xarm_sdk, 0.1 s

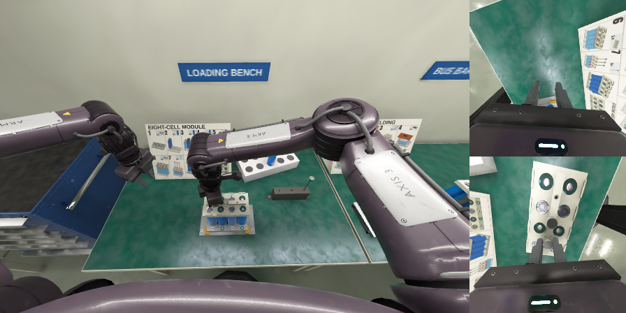R 398 96 178, 0 0 -100, -94 -33 0, 19. L 447 358 226, 0 0 -100, 96 -27 0, 31. Base. Camera 135 7 739, 66 3 -75, 5 -100 0
right.set_servo_cartesian([397.7, 95.9, 178.1, -180.0, 0.0, -70.5])
right.set_gripper_position(149)
left.set_servo_cartesian([446.7, 357.5, 226.3, 180.0, 0.2, 74.2])
left.set_gripper_position(236)
base.move(0.0, 0.0, 0.0)

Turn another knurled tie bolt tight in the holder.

right.set_servo_cartesian([398.2, 97.2, 179.5, -180.0, 0.0, -96.0])
right.set_gripper_position(1)
left.set_servo_cartesian([446.7, 357.5, 226.1, 180.0, 0.2, 74.2])
base.move(0.2, -0.1, 0.0)
